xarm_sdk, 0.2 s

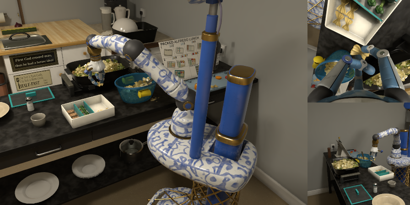R 612 -17 996, 2 -10 -99, 90 -43 7, 25, tips 0 29 102, 14 8 147, -15 7 148. Base. Camera -362 1067 1690, 43 -76 -50, -86 -50 2
arm.set_servo_cartesian([611.9, -16.7, 996.4, 176.2, 4.8, 63.8])
arm.set_gripper_position(150)
arm.move_thumb(0.0, 28.7, 102.0)
arm.move_index(14.2, 7.5, 146.8)
arm.move_middle(-15.0, 7.5, 147.7)
base.move(0.0, 0.0, 0.0)

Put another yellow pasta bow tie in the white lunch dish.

arm.set_servo_cartesian([611.3, -12.8, 982.2, 176.1, 6.4, 45.3])
arm.set_gripper_position(138)
arm.move_thumb(0.0, 28.8, 101.9)
arm.move_index(12.7, 7.4, 146.4)
arm.move_middle(-12.9, 7.4, 147.0)
